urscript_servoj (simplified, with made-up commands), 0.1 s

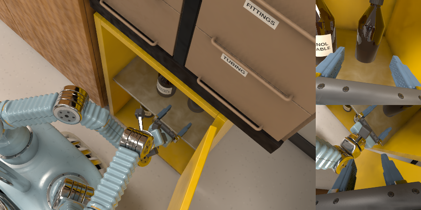R joints -22 -23 -10 123 -33 62 138, 373 -289 265, 41 -3 -91, 79 -48 37, 52. L joints -52 70 8 86 61 -75 135, 543 -267 101, 99 -3 -16, -3 -100 0, 94. Torso joints 187. Camera 67 -477 1509, 30 20 -93, 66 -75 6
right: servoj([-0.3920, -0.3943, -0.1786, 2.1485, -0.5776, 1.0827, 2.4166])
right: rq_move(114)
left: servoj([-0.9145, 1.2244, 0.1445, 1.5025, 1.0585, -1.3070, 2.3541])
left: rq_move(0)
set_torso([0.187])

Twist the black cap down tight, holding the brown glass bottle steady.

halt
